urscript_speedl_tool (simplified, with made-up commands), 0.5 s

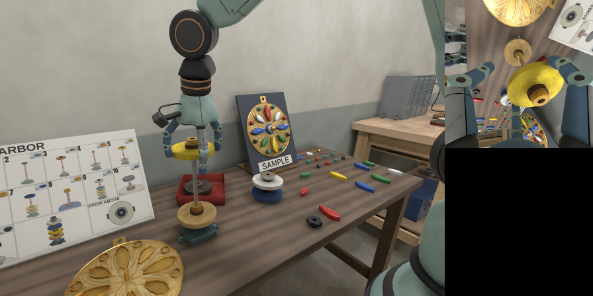R -63 182 480, -7 97 21, -33 -22 92, 106, tips 0 -55 149, 59 26 148, -58 26 148. Base. Camera 440, 0 33 94, 100 1 0

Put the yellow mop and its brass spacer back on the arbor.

speedl(in_tool([0.001, -0.011, 0.053, 0.00, 0.00, 0.00]), a=5)
rq_move(91)
set_thumb([0.000, 0.000, 0.000])
set_index([0.000, 0.000, 0.000])
set_middle([0.000, 0.000, 0.000])
set_base([0.000, 0.000, 0.000])
